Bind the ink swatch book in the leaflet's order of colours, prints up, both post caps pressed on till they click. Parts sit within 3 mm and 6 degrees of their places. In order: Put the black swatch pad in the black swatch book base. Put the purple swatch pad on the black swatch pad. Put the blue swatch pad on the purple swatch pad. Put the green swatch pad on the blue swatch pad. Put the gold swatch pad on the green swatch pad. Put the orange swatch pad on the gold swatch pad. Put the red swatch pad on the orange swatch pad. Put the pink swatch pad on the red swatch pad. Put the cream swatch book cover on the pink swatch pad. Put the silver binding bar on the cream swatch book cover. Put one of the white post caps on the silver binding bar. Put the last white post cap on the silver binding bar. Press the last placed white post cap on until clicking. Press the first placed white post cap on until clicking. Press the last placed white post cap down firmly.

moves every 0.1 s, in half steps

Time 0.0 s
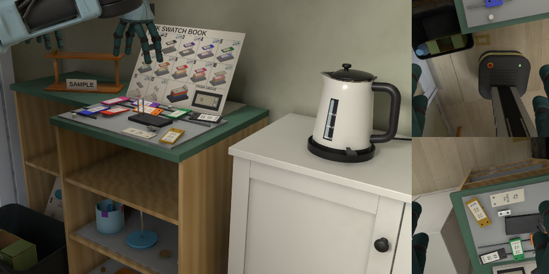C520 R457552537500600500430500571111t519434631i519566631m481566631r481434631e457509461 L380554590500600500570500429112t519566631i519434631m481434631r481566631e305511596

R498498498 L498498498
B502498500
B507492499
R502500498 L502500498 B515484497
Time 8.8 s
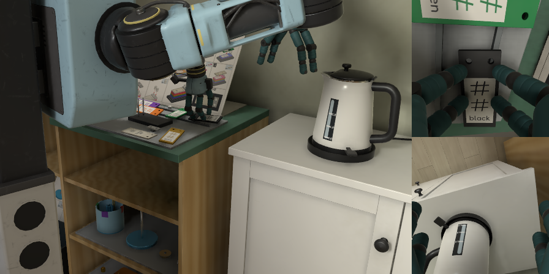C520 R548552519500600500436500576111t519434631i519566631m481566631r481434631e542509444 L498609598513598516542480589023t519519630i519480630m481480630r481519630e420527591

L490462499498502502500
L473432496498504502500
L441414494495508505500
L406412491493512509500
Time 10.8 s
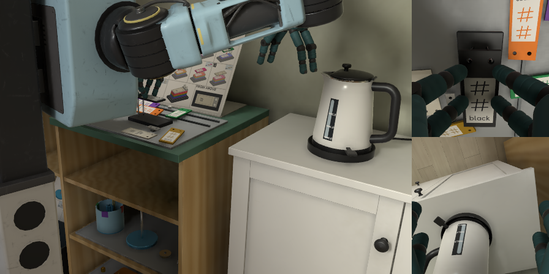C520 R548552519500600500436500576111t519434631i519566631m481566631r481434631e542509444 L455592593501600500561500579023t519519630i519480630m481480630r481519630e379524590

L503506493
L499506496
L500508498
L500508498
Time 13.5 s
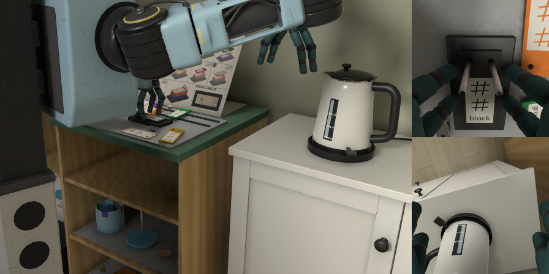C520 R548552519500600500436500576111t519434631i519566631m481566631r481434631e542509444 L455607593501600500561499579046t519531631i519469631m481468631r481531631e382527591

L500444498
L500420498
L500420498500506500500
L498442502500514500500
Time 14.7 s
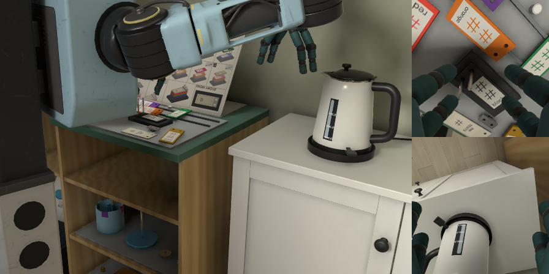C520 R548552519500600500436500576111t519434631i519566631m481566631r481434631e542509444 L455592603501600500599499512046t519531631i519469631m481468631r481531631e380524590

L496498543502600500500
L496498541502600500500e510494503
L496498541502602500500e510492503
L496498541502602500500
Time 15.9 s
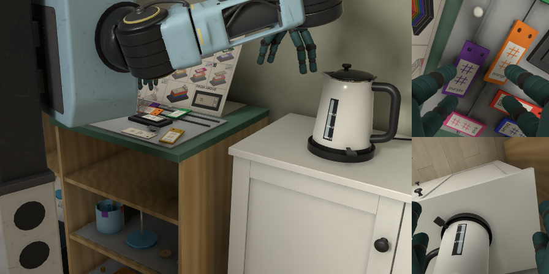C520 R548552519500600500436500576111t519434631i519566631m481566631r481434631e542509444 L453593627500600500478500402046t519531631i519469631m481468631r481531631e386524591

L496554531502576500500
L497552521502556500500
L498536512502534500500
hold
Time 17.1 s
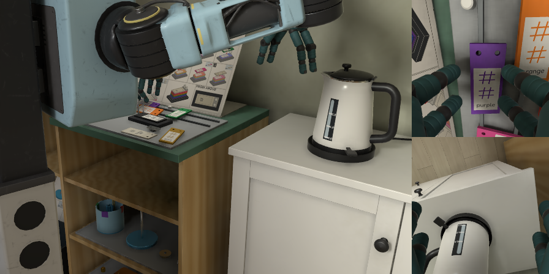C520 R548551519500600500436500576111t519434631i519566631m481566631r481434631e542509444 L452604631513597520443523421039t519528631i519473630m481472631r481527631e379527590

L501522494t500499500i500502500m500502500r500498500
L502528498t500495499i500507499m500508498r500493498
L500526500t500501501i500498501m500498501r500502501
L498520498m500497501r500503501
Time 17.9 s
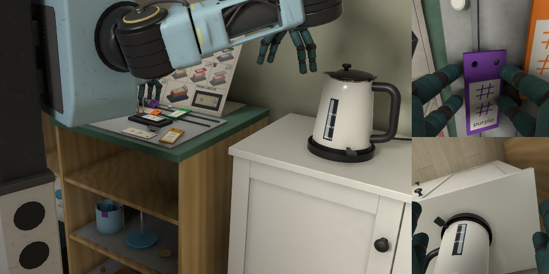C520 R548552519500600500436500576111t519434631i519566631m481566631r481434631e542509444 L452609631514597521444525421037t519527631i519473631m481473631r481526631e379529590

Lr500502500
L500498498t500501500
L500486498r500502501
L502472498
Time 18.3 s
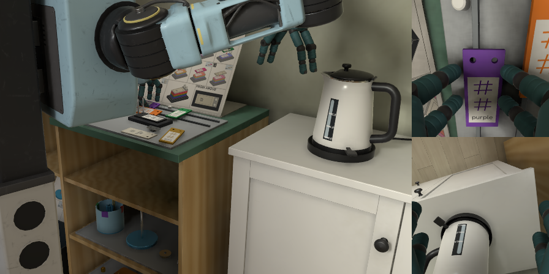C520 R548552519500600500436500576111t519434631i519566631m481566631r481434631e542509444 L452608631514597521444525421038t519527631i519473631m481473631r481528631e379529590

L502460498r500500501
L500458498r500499500
L498470498
hold
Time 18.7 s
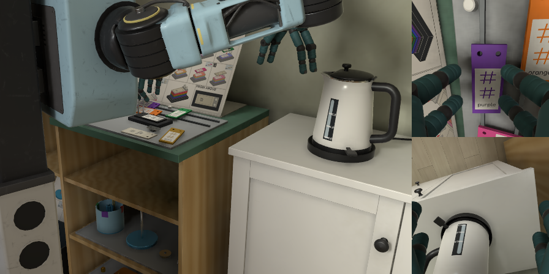C520 R548551519500600500436500576111t519434631i519566631m481566631r481434631e542509444 L452602631514597521444525421038t519527631i519473631m481473631r481528632e377528589

hold
hold
L502508498
L502520498498500502500
L502528498
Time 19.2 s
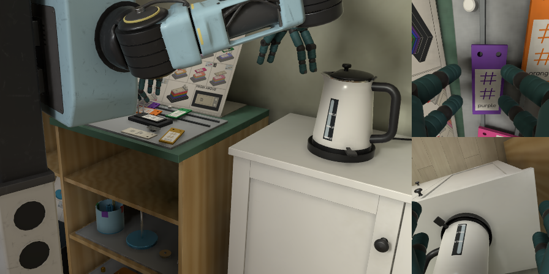C520 R548552519500600500436500576111t519434631i519566631m481566631r481434631e542509444 L452604631514597520443524421038t519527631i519473631m481473631r481527631e378528589

L500530498498500502500
L500526498
L500520498
L498512498
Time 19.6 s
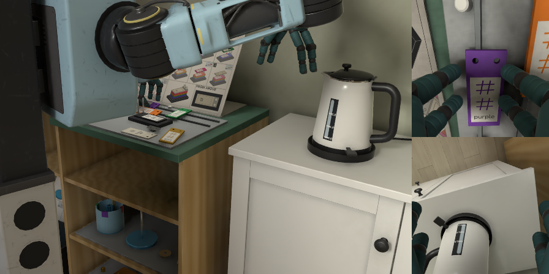C520 R548552519500600500436500576111t519434631i519566631m481566631r481434631e542509444 L452609631512597519443523421038t519527631i519473631m481473631r481527631e380529590

hold
hold
hold
hold
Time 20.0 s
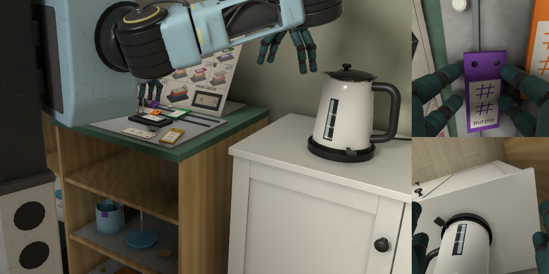C520 R548551519500600500436500576111t519434631i519566631m481566631r481434631e542509444 L452609631513597519443523421038t519527631i519473631m481473631r481527631e380529590

hold
Lt500495500i500505500m500505500r500495500
hold
Lt500495500i500505500m500505500r500495500
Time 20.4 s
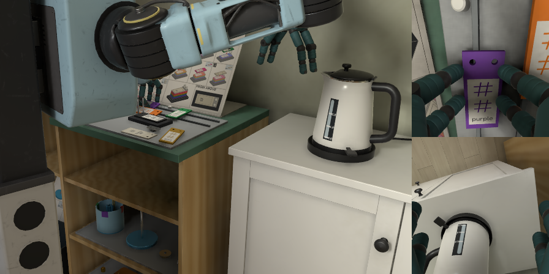C520 R548552519500600500436500576111t519434631i519566631m481566631r481434631e542509444 L452609631512597519443523421032t519525631i519476631m481476631r481525631e380529590

L500500500t500495500i500501500m500502500r500495500
Lt500495500m500500499r500494500
Lt500495500
Lt500498499i500503499m500504499r500497499
Lt500496498i500509498m500509498r500492497
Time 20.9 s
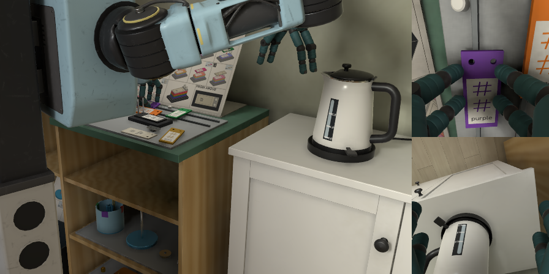C520 R548551519500600500436500576111t519434631i519566631m481566631r481434631e542509444 L452609631512597519443523421029t519521631i519476631m481476631r481521632e380529590

Lt500492497i500514496m500514496r500487495
Li500514496m500514496r500486495
Lm500511497
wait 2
L500492500
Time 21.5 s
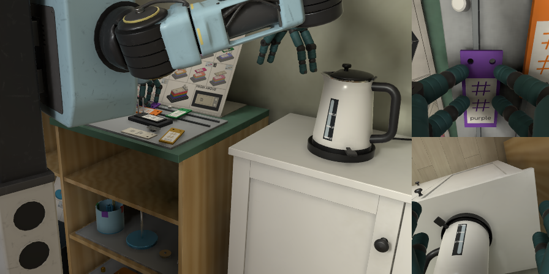C520 R548551519500600500436500576111t519434631i519566631m481566631r481434631e542509444 L452609631512597520443523421023t519520630i519481630m481481630r481520631e380529590

L500478500500498498500
L499450496498490498500
L498426488495478497500
L499416476493458493500
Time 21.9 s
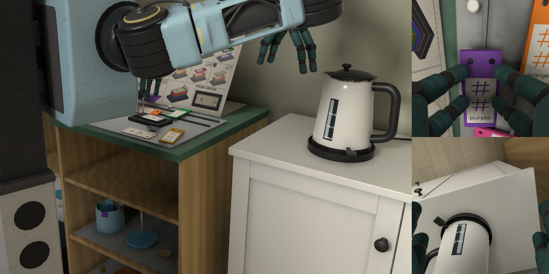C520 R548552519500600500436500576111t519434631i519566631m481566631r481434631e542509444 L452600631512597519450523416023t519520630i519481630m481481630r481520631e378528589

L499422468489436491500
L501444464484418490500e495486497
L503464461482408488500e502486500
L500484458482404488500
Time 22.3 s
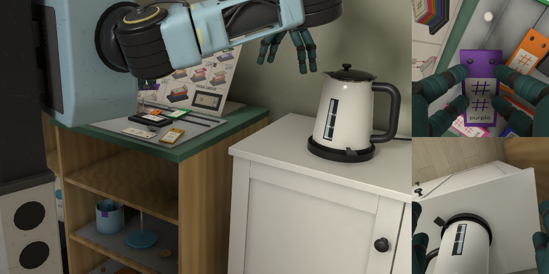C520 R548552519500600500436500576111t519434631i519566631m481566631r481434631e542509444 L452592625511598516490518402023t519520630i519481630m481481631r481520631e376526588

L500492458484404490500
L500496456484404490500
L500498458485402492500
L500500458485402492500
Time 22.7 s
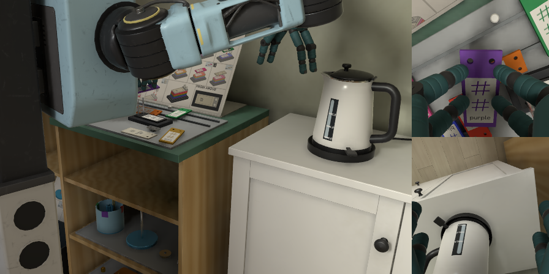C520 R548551519500600500436500576111t519434631i519566631m481566631r481434631e542509444 L452591617508599512554506416023t519520630i519481630m481481631r481520631e375526588

L500500458487402494500
L500498458487402494500
L500498458487402494500
L500498458487402496500e506494501
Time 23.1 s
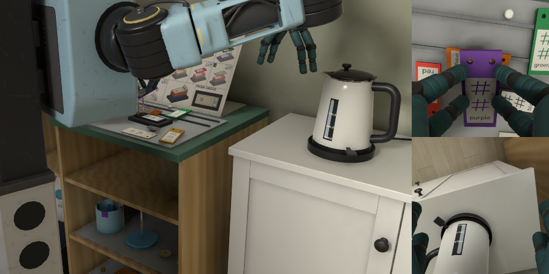C520 R548552519500600500436500576111t519434631i519566631m481566631r481434631e542509444 L453591610506599509592498460023t519520630i519481630m481481631r481520631e375526588

L500498458490402497500e508492503
L500498458490400497500e508494503
L500500458490400499500e507498503
L500500458490400499500e508498503
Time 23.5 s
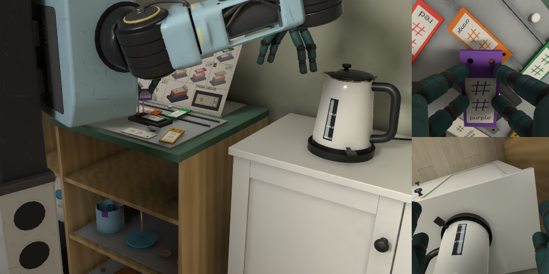C520 R548552519500600500436500576111t519434631i519566631m481566631r481434631e542509444 L453591604503600506599496512023t519520630i519481630m481481631r481520631e376525589

L500500458492402501500e507496503
L500498460492406501500
L501498462492414501500
L500498470494434501500
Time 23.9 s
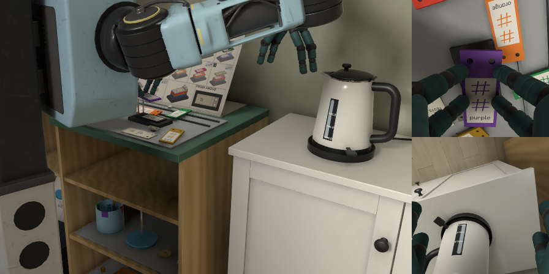C520 R548552519500600500436500576111t519434631i519566631m481566631r481434631e542509444 L453591596501600501573498569023t519520630i519481630m481481631r481520631e377525589

L499500480496454503500
L498500488
hold
L499498496500498500500
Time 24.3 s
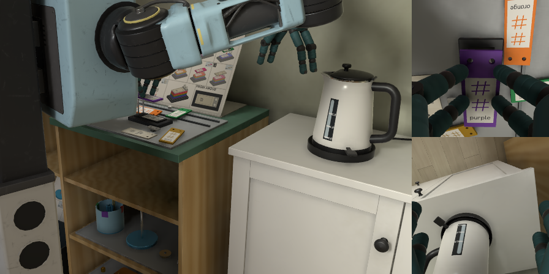C520 R548552519500600500436500576111t519434631i519566631m481566631r481434631e542509444 L453591594500600500562500579023t519520630i519481630m481481631r481520631e377525589

L500498498
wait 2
L503500493
L509502491500498498500
L512502488
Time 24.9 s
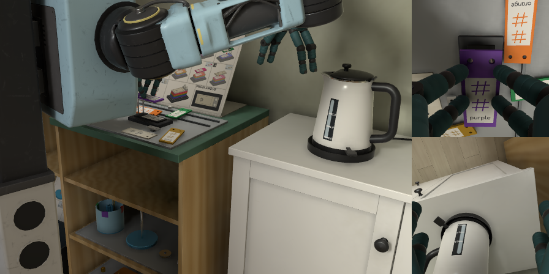C520 R548552519500600500436500576111t519434631i519566631m481566631r481434631e542509444 L454591594500600500561500579023t519520630i519481630m481481631r481520631e378525589

L514502488
L509504491
L505506493
L499506496
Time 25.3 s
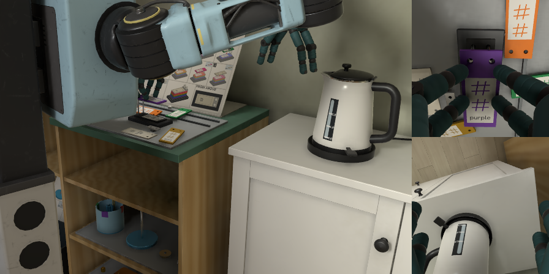C520 R548552519500600500436500576111t519434631i519566631m481566631r481434631e542509444 L455592593500600500561500579023t519520630i519481630m481481631r481520631e379525590

L500506498
L500508498
L500512498
L498528498
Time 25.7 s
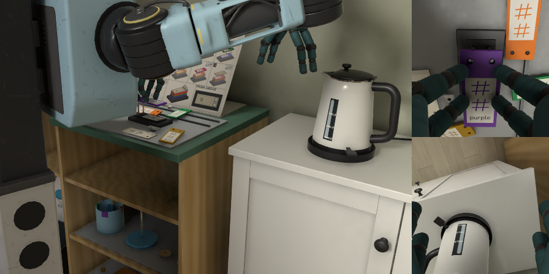C520 R548552519500600500436500576111t519434631i519566631m481566631r481434631e542509444 L455594592500600500561500579023t519520630i519481630m481481631r481520631e380525590

L498544498
L498556498
L500556498
L500542498
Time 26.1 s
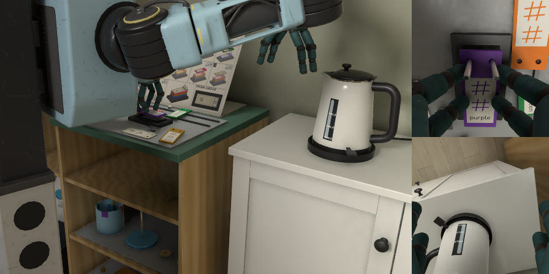C520 R548552519500600500436500576111t519434631i519566631m481566631r481434631e542509444 L455604593500600500561500579023t519520630i519481630m481481631r481520631e381527591

L500524498
hold
hold
L500500498
hold
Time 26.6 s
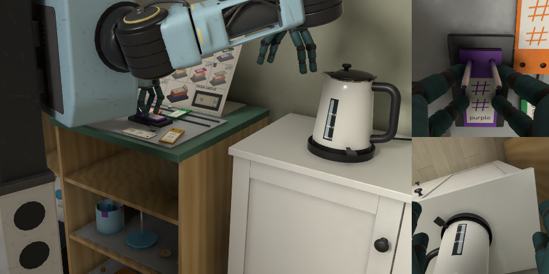C520 R548552519500600500436500576111t519434631i519566631m481566631r481434631e542509444 L455606593501600500561500579023t519520630i519481630m481481631r481520631e382528591

L500500498
Lm500511496r500488496
Lt500497499i500505498m500506498r500493498
Lt500505500i500495500m500496500r500504500
Lt500511501i500489501m500489501r500511501
Lt500511501i500487501m500487501r500512501
Lm500487501r500511501
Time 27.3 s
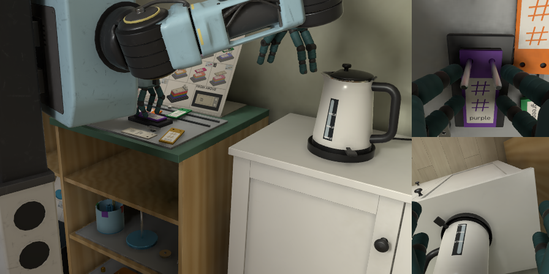C520 R548552519500600500436500576111t519434631i519566631m481566631r481434631e542509444 L456606593501600500561500579040t519529631i519473631m481473631r481527631e382528591

Li500495500m500495500r500505500
Li500499500r500501500
L498496498
L498478498m500501500
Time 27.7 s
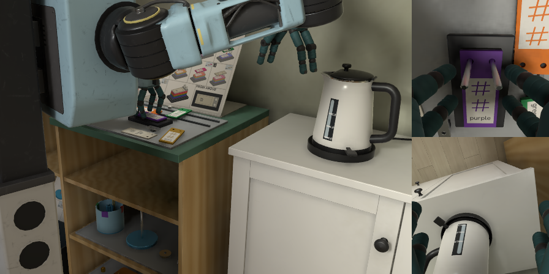C520 R548552519500600500436500576111t519434631i519566631m481566631r481434631e542509444 L455606593500600500561500579047t519531631i519468631m481468631r481532631e382528591

L500456498e498486498
L500432498e493482497
L498420498e489478495
L490436499500492500500
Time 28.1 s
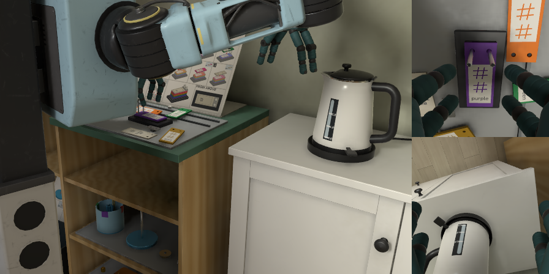C520 R548552519500600500436500576111t519434631i519566631m481566631r481434631e542509444 L455595593501600500561499579046t519531631i519469631m481468631r481532631e380526590

L478462503500480500500
L455484512500458502500
L432496520500436502500
L411498529498416500500
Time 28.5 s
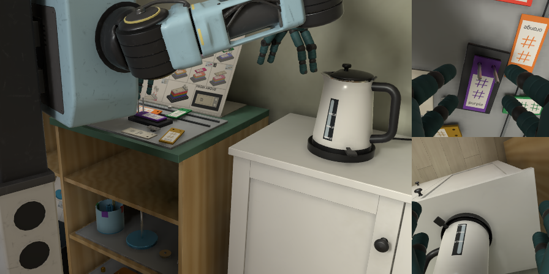C520 R548552519500600500436500576111t519434631i519566631m481566631r481434631e542509444 L447592595501600501537499593046t519531631i519469631m481468631r481532631e373526587

L399500530498406500500
L393500531498400500500
L393500531500398502500
L394502533500396502500
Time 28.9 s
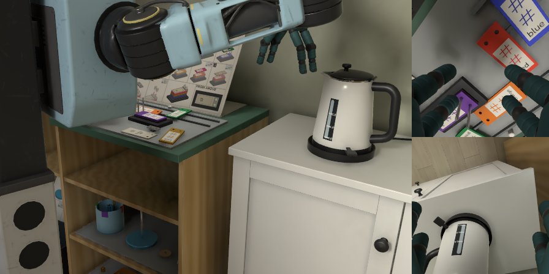C520 R548551519500600500436500576111t519434631i519566631m481566631r481434631e542509444 L431592600501600500485500599046t519531631i519469631m481468631r481532631e357532578

L394508533500398502500e441530440
L399528530500404502500e449530443
L409548527500412502500e461522451
L428552520500432502500e473512463
